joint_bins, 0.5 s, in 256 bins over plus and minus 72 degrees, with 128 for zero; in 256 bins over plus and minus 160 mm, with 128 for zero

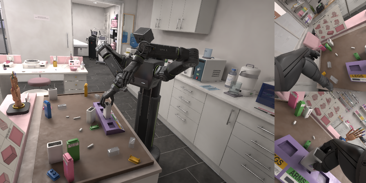R joints 119 -1 -124 98 83 -73 124, 506 30 970, 0 -1 -100, 89 -45 0, 31, tips 12 17 104, 18 61 105, 3 61 105, -10 61 102, -23 60 92. L joints 141 47 -120 104 95 -69 54, 533 200 1184, 0 0 -100, -100 0 0, 81, tips 13 10 103, 18 -89 104, 3 -90 105, -11 -90 102, -24 -88 86. Torso joints 705. Base. Camera 1205 694 1452, -79 -50 -35, -57 82 10

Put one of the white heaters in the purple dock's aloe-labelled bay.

126 128 128 127 130 127 132 51 128 128 128 128 128 128 128 128 128 128 128 128 128 128 128 128 128 128 128 128 128 128 255 128 128 128 128 128 128 128 128 128 128 128 128 128 128 128 128 128 128 128
